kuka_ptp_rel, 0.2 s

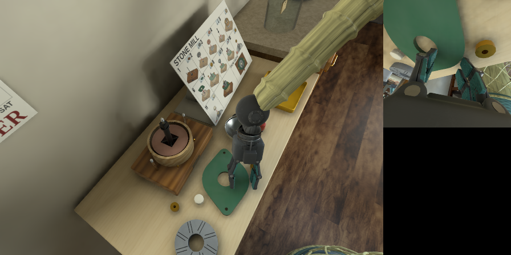R joints 129 33 36 118 -32 -38 90, 595 -60 30, -20 46 -87, -84 -54 -9, 55. Torso joints 576. Camera 525 183 675, 41 -41 -82, -80 -58 -12

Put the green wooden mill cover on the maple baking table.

PTP_REL {A1 0.48, A2 0.27, A3 0.18, A4 0.25, A5 0.25, A6 -0.06, A7 -0.09}
GRIP(55.3)
